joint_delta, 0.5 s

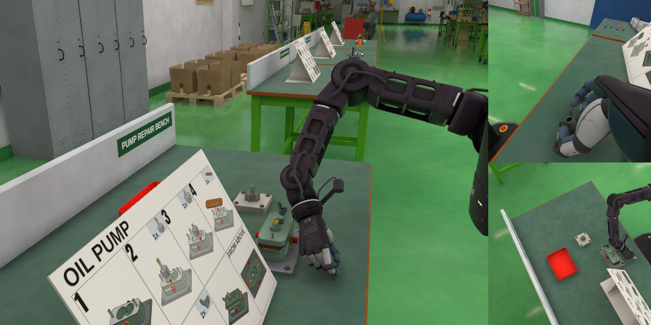R joints 106 12 -142 96 6 40 105, 360 47 867, -54 3 -84, 1 100 3, 21, tips 13 15 91, 14 61 92, 5 37 57, -9 35 50, -18 34 45. Torso joints 626. Base. Camera 353 841 1375, 23 -91 -34, -97 -25 1

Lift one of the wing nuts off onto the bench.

R500500500500500500500512t499492501i499509500m500500502r500500502l500499501 B500500500
